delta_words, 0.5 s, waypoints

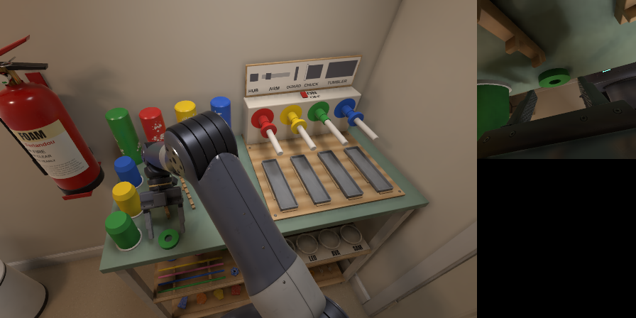R -202 604 329, 15 68 -71, 98 0 21, 76. Base. Head -12 44. Camera 637, 0 70 72, 100 0 0

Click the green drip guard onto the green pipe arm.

R right 2 down 16 near 10 tipaway 0
